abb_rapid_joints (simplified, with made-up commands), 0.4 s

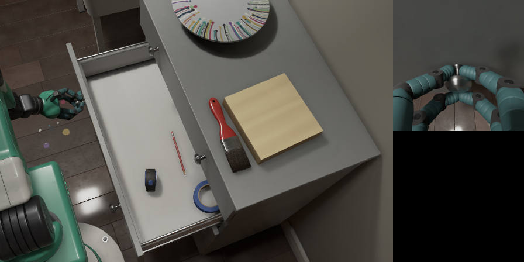R joints -90 75 100 88 -54 93, 261 472 628, 81 8 -58, 0 -99 -13, 5, tips 19 -12 143, 18 9 143, -18 6 142, -18 -5 141. Torso joints 715. Camera 257 -284 1964, 25 35 -90, 92 -38 10
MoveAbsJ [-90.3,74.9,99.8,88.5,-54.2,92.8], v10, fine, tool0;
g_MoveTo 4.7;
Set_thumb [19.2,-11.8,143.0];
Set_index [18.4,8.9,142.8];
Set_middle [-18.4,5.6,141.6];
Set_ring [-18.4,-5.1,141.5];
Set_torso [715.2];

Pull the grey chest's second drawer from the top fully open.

MoveAbsJ [-98.1,74.9,99.0,96.6,-55.1,92.3], v150, fine, tool0;
g_MoveTo 0.0;
Set_thumb [18.0,14.0,127.8];
Set_index [18.4,-25.8,118.4];
Set_middle [-18.4,-24.4,120.0];
Set_ring [-18.4,25.4,119.3];
